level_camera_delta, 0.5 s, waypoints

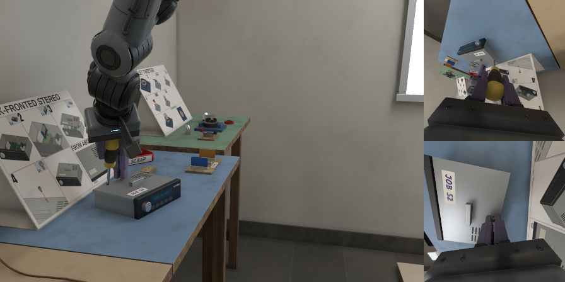R -240 371 1162, 0 100 0, -99 0 16, 8. L -203 235 893, -20 71 67, -93 8 -37, 30. Base. Camera 1262, 0 23 97, 100 -1 0

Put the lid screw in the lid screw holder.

R503486509500501500492 L500500500500500500470 B500500500
